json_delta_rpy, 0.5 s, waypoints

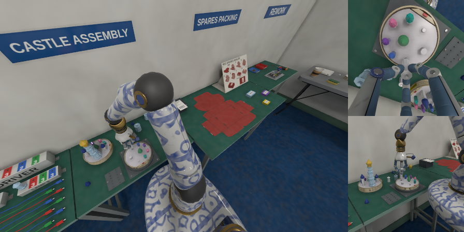R 451 127 109, 0 0 -100, 0 100 0, 11, tips 0 -13 145, 12 7 146, -12 8 145. Base. Camera 6 106 739, 56 -39 -73, -57 -82 0

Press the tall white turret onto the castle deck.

{"arm": {"position": {"x": 0.0, "y": 0.0, "z": -20.0}, "rotation": {"roll": 0.2, "pitch": 0.2, "yaw": -0.7}, "grip": 0.28, "thumb": {"thumb_x": 0.0, "thumb_y": 32.2, "thumb_z": -24.3}, "index": {"index_x": -41.0, "index_y": -22.0, "index_z": -43.0}, "middle": {"middle_x": 39.0, "middle_y": -25.0, "middle_z": -42.0}}, "base": {"forward": 0.5, "left": -0.2, "turn_left": 0.0}}
